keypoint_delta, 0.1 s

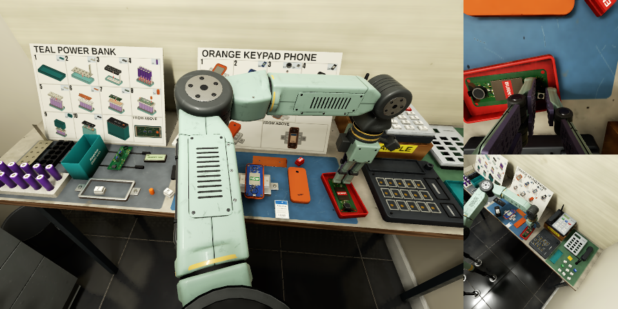R 307 487 403, 0 100 0, 12 0 99, 12. Base. Head 4 45. Camera 1319, 0 71 70, 100 0 0

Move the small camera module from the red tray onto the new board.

R500505500 B500500500
